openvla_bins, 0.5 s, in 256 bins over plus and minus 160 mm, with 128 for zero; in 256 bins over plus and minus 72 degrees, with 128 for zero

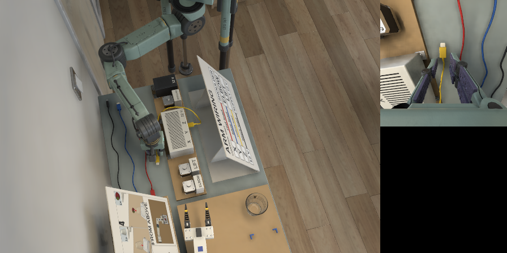R -135 102 1567, 3 42 91, -100 7 0, 27. Base. Camera 1504, -2 -42 -91

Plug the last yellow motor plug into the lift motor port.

129 135 130 128 127 127 45 128 128 128
